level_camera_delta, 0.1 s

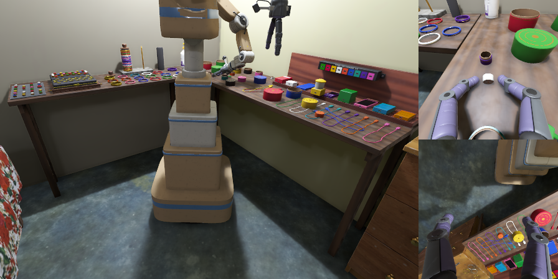R 229 108 875, 0 100 0, 0 0 100, 126, tips 0 -74 146, 0 74 147. L 60 397 1659, -60 52 61, 71 0 70, 34, tips 0 26 146, 0 -25 146. Base. Camera 1142, 1 49 87, 100 -3 0

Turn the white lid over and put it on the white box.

R500500500500500500500i500500500 L500500500500500500489t500494500i500505500 B500500500
